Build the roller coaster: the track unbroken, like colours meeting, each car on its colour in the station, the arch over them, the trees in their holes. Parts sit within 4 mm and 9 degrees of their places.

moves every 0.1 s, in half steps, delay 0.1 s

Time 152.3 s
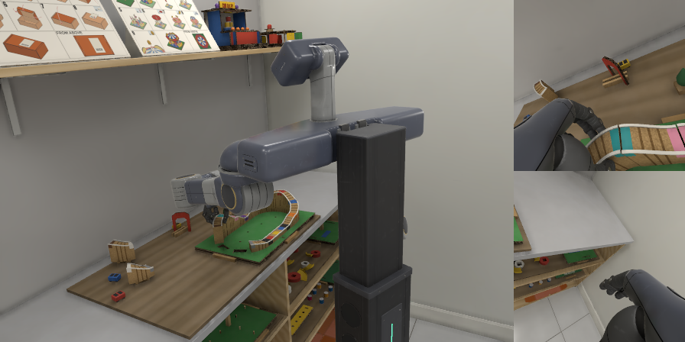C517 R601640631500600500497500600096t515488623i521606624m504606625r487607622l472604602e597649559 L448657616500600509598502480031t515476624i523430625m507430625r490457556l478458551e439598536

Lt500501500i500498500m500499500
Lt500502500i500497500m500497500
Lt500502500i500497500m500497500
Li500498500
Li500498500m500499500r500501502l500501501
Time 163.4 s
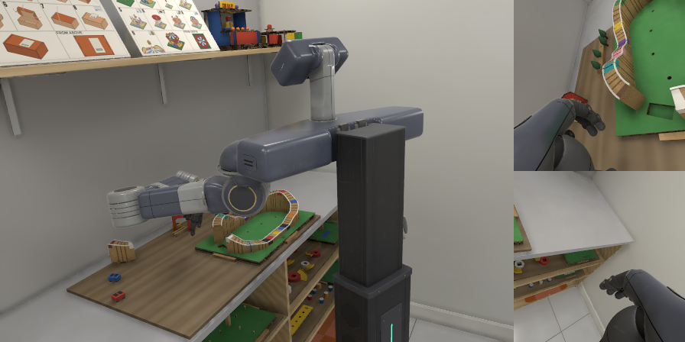C517 R600640631501600500497500600096t515488623i521606624m504606625r487607622l472604602e597649559 L427650587483598501495500400052t515486624i523420625m507420626r490460566l479461559e411588486

L394494501499488516500e500490500
L395496503499488516500e500496503
L395496503499490516500e500496508
L395496503499490516500e501498514
L395492503501490514500e502500513
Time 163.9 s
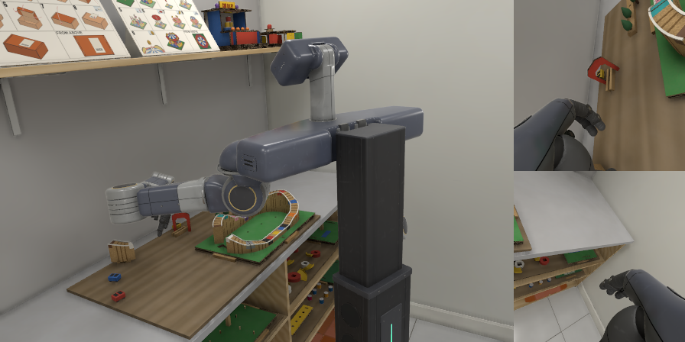C517 R600640631500600500497500600096t515488623i521606624m504606625r487607622l472604602e597649559 L397649589469595498505499400052t515486624i523420625m507420626r490460566l479461559e411586486

L397496501499492513500e503506524
L398500503499492513500e504508531
L412504502501494511500e506514527
L429510501500496508500e507516525
L453516501
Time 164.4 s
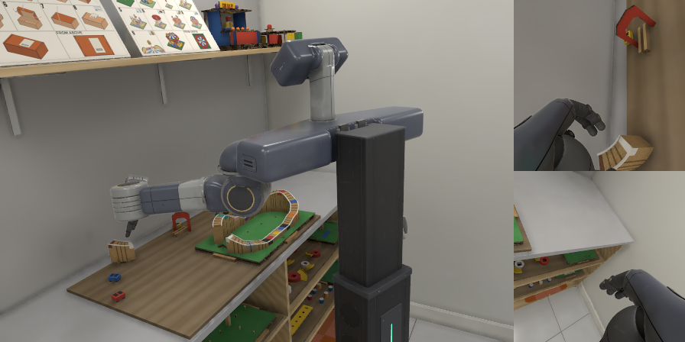C517 R600640631501600500497500600096t515488623i521606624m504606625r487607622l472604602e597649559 L369649590459591494513500401052t515486624i523420625m507420626r490460566l479461559e412588492

L472518499
L489510498
hold
hold
hold
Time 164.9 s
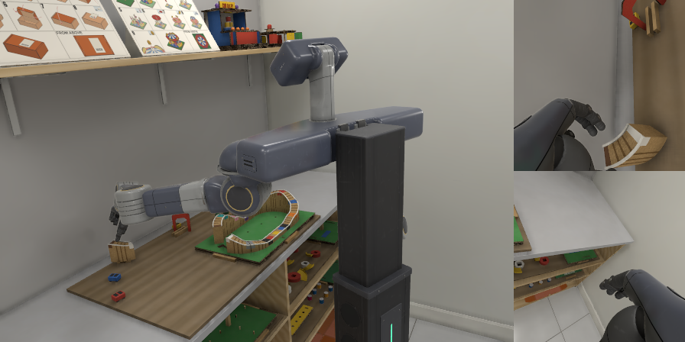C517 R600640631501600500497500600096t515488623i521606624m504606625r487607622l472604602e597649559 L361652590457590494514500401052t515486624i523420625m507420626r490460566l479461559e413591496

hold
L501500499
L501506499
L501518499
L501532499
L503544497
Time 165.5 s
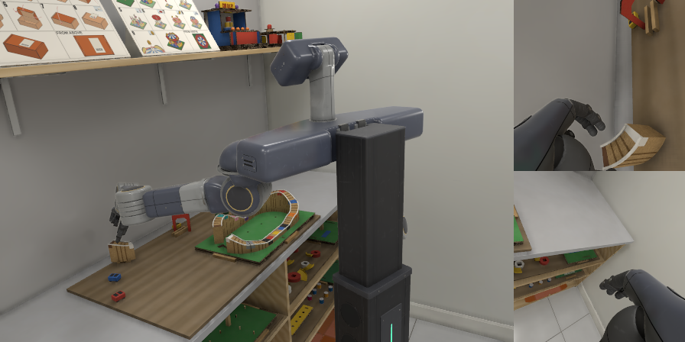C517 R600640631501600500497500600096t515488623i521606624m504606625r487607622l472604602e597649559 L361654590457590494514500401052t515486624i523420625m507420626r490460566l479461559e413592496

L503542497t500491500i500508500m500509500
L501530499t500487500i500512500m500512500
L500514497t500488500i500512500m500513500
Lt501498499i500501499m500502499
L503502497t501493498i500501499m500502498r500500499l500499499
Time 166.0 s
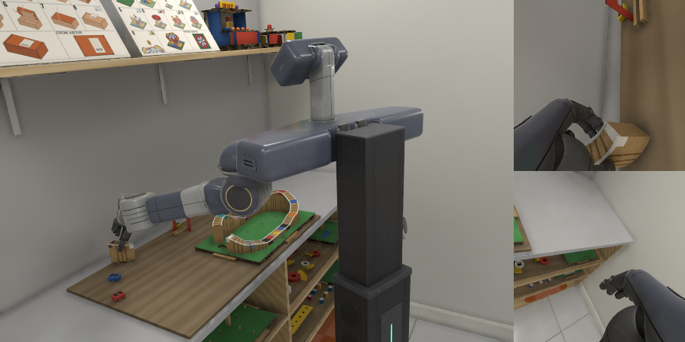C517 R600640631501600500497500600096t515488623i521606624m504606625r487607622l472604602e597649559 L361663590457590494514500401033t514478625i524430626m507430626r490460566l479461559e415597497

L501502499t502487497i499504499m500504498r500500497l501500497
Lt501487497i499506499m499506498l501500497
Lt501487497r500500497l501500497
Li500507499m500507499r500500497l501500497
hold
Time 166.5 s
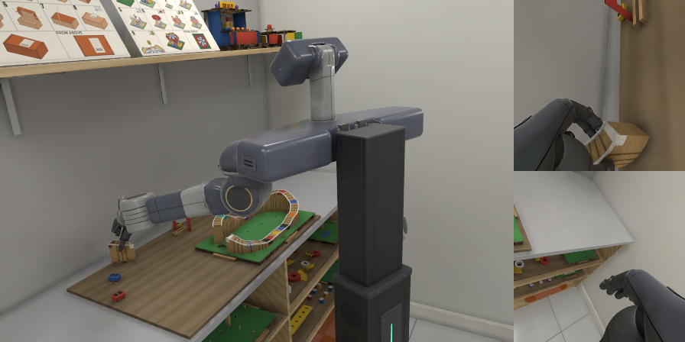C517 R600640631501600500497500600096t515488623i521606624m504606625r487607622l472604602e597649559 L361664590457590494514500401032t515476624i523429625m506429625r490460563l479461556e415598497

L501496499t501488498m500507498r500499497l500500498
L501490499
L500478497r500499497l500499498e496482502
L501464496
L501464496
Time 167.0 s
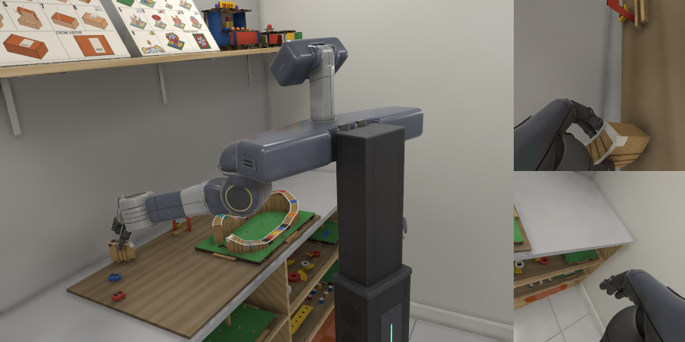C517 R600640631501600500497500600096t515488623i521606624m504606625r487607622l472604602e597649559 L361661590457590494514500401032t515477624i524430625m506430625r490459558l479460553e414594497

Lt501486497m500506498r500499499l500499499
hold
hold
Lr500499499l500499499
L511494499
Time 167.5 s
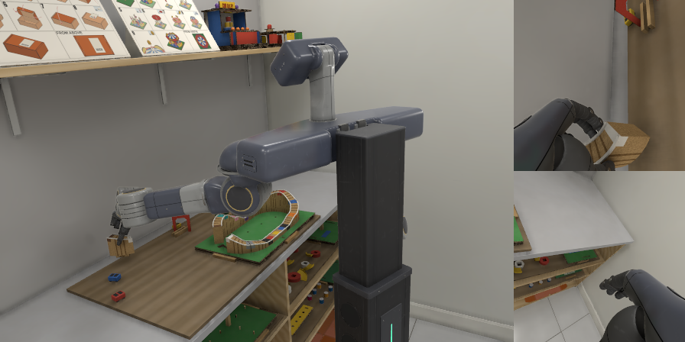C517 R600640631501600500497500600096t515488623i521606624m504606625r487607622l472604602e597649559 L361657590457590494514500401031t515476624i524430625m507430625r490458557l478459551e414593496

L528486498501504499500
L545478498501510496500
L562472497500516492500
L579468499499520489500
L591462498501524490500e494486471
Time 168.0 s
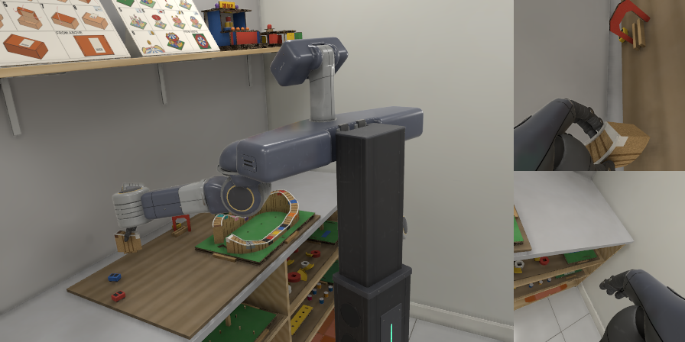C517 R600640631501600500497500600096t515488623i521606624m504606625r487607622l472604602e597649559 L371653590460592497507500400031t515476624i524430625m507430625r490458556l478458551e412591492

L596458498501530490500e494482473
L599458498500532494500e496482478
L600460499500534497500e498486482
L600460499500536497500e498486490
L599460500500536497500
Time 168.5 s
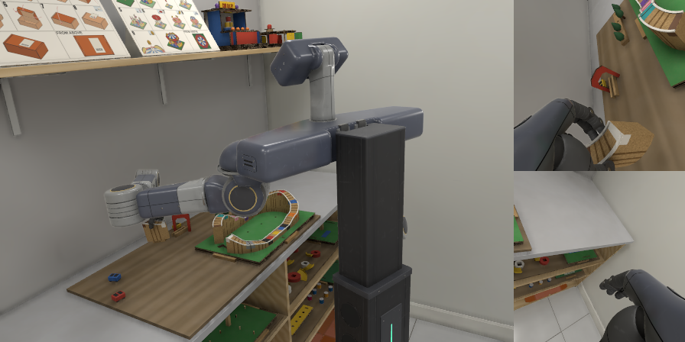C517 R600640631501600500497500600096t515488623i521606624m504606625r487607622l472604602e597649559 L397643590466594508479500402031t515476624i524430625m507430625r490458556l478458551e411587484

L599460498500536500500
L599458498500536500500
L598460499500536500500e501490514
L601474502501536499500e501492517
L603492502501534499500
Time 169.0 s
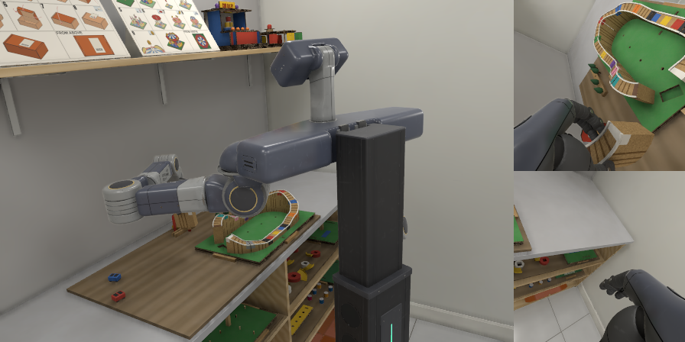C517 R600640631501600500497500600096t515488623i521606624m504606625r487607622l472604602e597649560 L424632591471594519447500415031t515476624i524430625m507430625r490458556l478458551e411584484

L596520503501532501500
L581550506504530504500
L560574508507528507500e507548519
L537586506510524507500e509552514
L520582505509518505500t502487497r499499500e509550505
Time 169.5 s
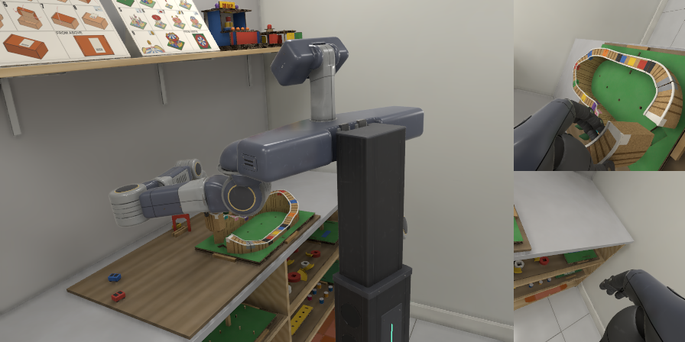C517 R601640631500600500497500600096t515488623i521606624m504606625r487607622l472604602e597649559 L448641593475592530424500435031t515476624i524430625m507430625r490458556l478458551e412590490

L511568502
L509548502501504501500
L506530503
L504516498
hold
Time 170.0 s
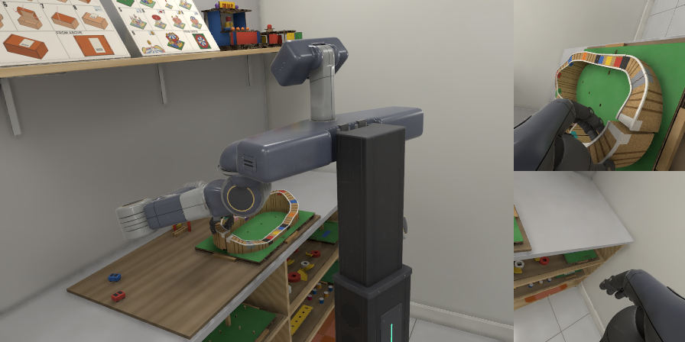C517 R600640631501600500497500600096t515488623i521606624m504606625r487607622l472604602e597649559 L452657595475590536418501442031t515476624i524430625m507430625r490457556l478458551e414600492

hold
hold
hold
L500500503506502500500
L502496504508504500500
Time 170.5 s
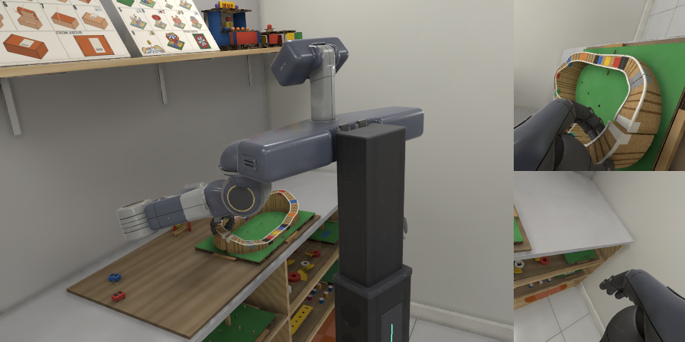C517 R601640631500600500497500600096t515488623i521606624m504606625r487607622l472604602e597649559 L452658595476590536418501442031t515476624i524430625m507430625r490457556l478458551e414601492

L501498501507502498500
L501502499
L501506499
L500506497
L501510496
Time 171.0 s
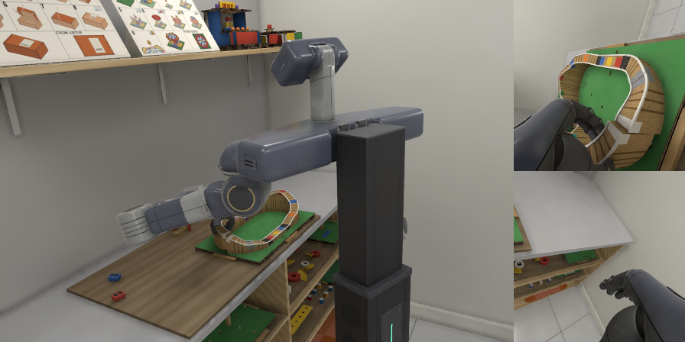C517 R600640631501600500497500600096t515488623i521606624m504606625r487607622l472604602e597649559 L452658596477588541418504444031t515476624i524430625m507430625r490457556l478458551e415603490

L501514496
L501516496
L501516496
Lt505487498m500505499
hold
